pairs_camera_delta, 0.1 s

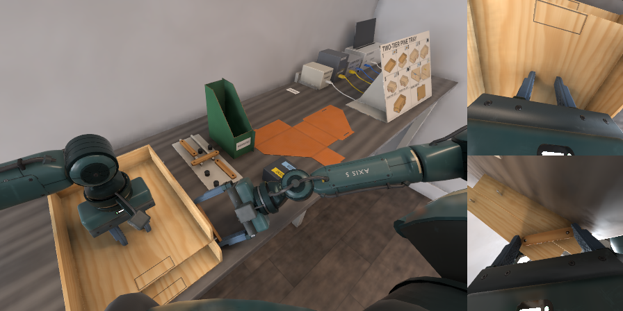R -51 149 495, -88 42 23, 44 90 5, 100. L -209 162 458, 0 75 67, -79 41 -46, 39. Base. Head -23 42. Camera 498, 0 -75 -67

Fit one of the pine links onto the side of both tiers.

R: position x=-1 y=+0 z=+0 rotation rx=+0.0 ry=-0.1 rz=+0.0 grip=-10 | L: position x=+0 y=+6 z=+5 rotation rx=-0.1 ry=+0.2 rz=-0.1 grip=-1
